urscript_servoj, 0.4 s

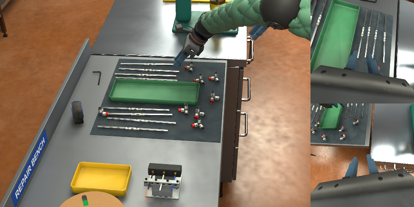R joints 77 15 -74 85 -108 61 6, 894 213 1008, 31 56 -77, 88 -48 0, 27. L joints -60 142 29 81 -99 49 91, 983 530 969, 42 41 -81, 69 -72 0, 30. Torso joints 654. Camera -307 1536 1990, 66 -46 -60, -60 -80 -5
servoj([1.3421, 0.2588, -1.2950, 1.4800, -1.8916, 1.0597, 0.1028]) # right
rq_move(191) # right
servoj([-1.0389, 2.4815, 0.5082, 1.4170, -1.7322, 0.8590, 1.5921]) # left
rq_move(185) # left
set_torso([0.654])

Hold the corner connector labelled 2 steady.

servoj([1.3353, 0.3317, -1.3151, 1.5713, -2.0643, 1.0880, 0.3986]) # right
servoj([-1.1198, 2.5440, 0.6171, 1.4083, -1.7894, 0.9117, 1.6624]) # left
set_torso([0.653])
